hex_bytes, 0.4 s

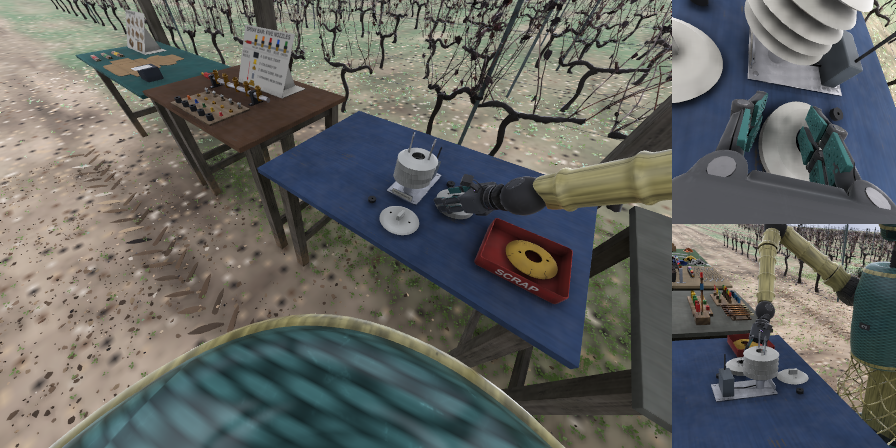R 365 502 532, -25 69 68, 81 -23 53, 53. Base. Camera 557, 0 76 65, 100 0 0

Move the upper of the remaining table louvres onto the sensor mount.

7F87FC80B7F67FD80A87A800800800
